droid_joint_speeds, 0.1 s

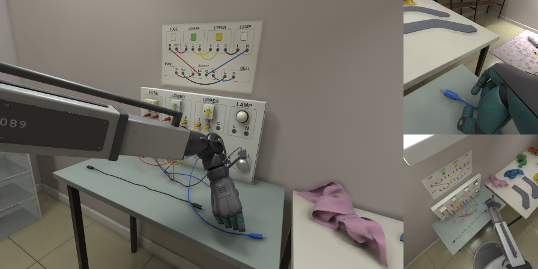R joints 11 74 135 -40 -77 145, 639 -253 817, 39 -24 -89, -71 -70 -12, 7, tips 17 29 104, 18 67 106, 6 36 87, -9 31 78, -19 32 70. Torso joints 667. Base. Camera 239 -446 1191, 70 65 -29, 70 -71 8

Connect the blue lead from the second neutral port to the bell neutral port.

[0.02, -0.07, 0.034, -0.12, 0.01, 0.12, 0.92, 0.000, 0.000, 0.000, 0.000, 0.000, 0.000, 0.000, 0.000, 0.000, 0.000, 0.000, 0.000, 0.000, 0.000, 0.000, 0.000, 0.000, 0.000, 0.00]
